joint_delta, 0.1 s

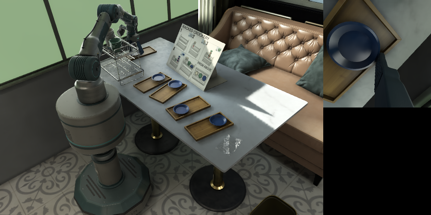R joints -38 64 58 11 55 11, 590 480 775, -5 15 -99, -34 93 16, 90. Torso joints 120. Base. Camera -389 -1217 1717, 46 64 -62, 78 -63 -7

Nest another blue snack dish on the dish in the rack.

R500501499500500499492 B500500500
